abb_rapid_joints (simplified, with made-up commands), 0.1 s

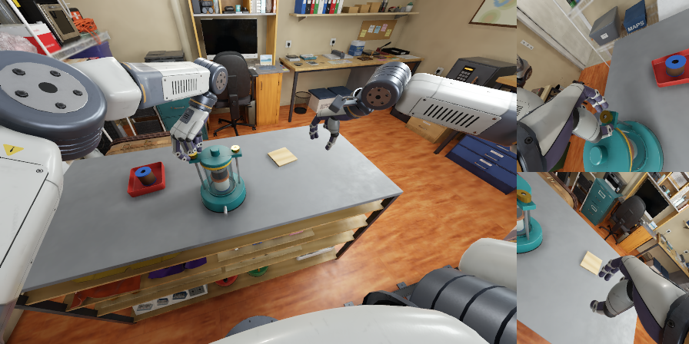R joints 130 75 -121 114 84 -61 31, 524 -340 243, 0 1 -100, 99 17 0, 51, tips 15 14 125, 24 79 125, 6 80 125, -10 40 66, -21 40 59. L joints 112 -7 -128 47 125 -115 164, 588 68 231, 0 0 -100, 56 -83 0, 32, tips 15 -23 124, 24 -71 125, 6 -70 125, -10 -40 66, -22 -39 59. Torso joints 673. Base. Camera 127 -21 567, 68 -18 -71, -26 -97 0
T_ROB_R: MoveAbsJ [130.3,74.8,-121.0,113.9,84.4,-60.7,31.1], v10, fine, tool0;
T_ROB_R: g_MoveTo 50.5;
T_ROB_R: Set_thumb [15.2,14.2,124.6];
T_ROB_R: Set_index [23.6,79.4,125.3];
T_ROB_R: Set_middle [6.3,80.0,124.9];
T_ROB_R: Set_ring [-10.0,40.1,65.7];
T_ROB_R: Set_little [-21.0,39.5,59.3];
T_ROB_L: MoveAbsJ [112.2,-6.6,-128.1,46.5,124.6,-115.3,163.9], v10, fine, tool0;
T_ROB_L: g_MoveTo 32.3;
T_ROB_L: Set_thumb [15.4,-23.0,124.5];
T_ROB_L: Set_index [23.9,-70.6,125.5];
T_ROB_L: Set_middle [5.9,-70.2,125.3];
T_ROB_L: Set_ring [-10.0,-40.0,65.9];
T_ROB_L: Set_little [-21.7,-39.4,59.2];
Set_torso [673.1];
Set_base [0.0,0.0,0.0];

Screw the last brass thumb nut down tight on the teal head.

T_ROB_R: MoveAbsJ [130.3,74.9,-121.0,114.0,84.4,-60.7,31.0], v10, fine, tool0;
T_ROB_R: g_MoveTo 50.3;
T_ROB_R: Set_thumb [15.0,14.0,124.1];
T_ROB_R: Set_index [23.6,79.3,125.2];
T_ROB_R: Set_middle [5.8,80.5,125.2];
T_ROB_R: Set_little [-20.8,39.5,59.3];
T_ROB_L: MoveAbsJ [112.3,-6.6,-128.0,46.7,124.4,-115.2,163.8], v10, fine, tool0;
T_ROB_L: g_MoveTo 26.9;
T_ROB_L: Set_thumb [15.4,-28.0,124.4];
T_ROB_L: Set_index [23.9,-65.6,125.5];
T_ROB_L: Set_middle [5.9,-65.2,125.3];
T_ROB_L: Set_ring [-10.1,-39.9,65.9];
T_ROB_L: Set_little [-21.3,-39.6,58.4];
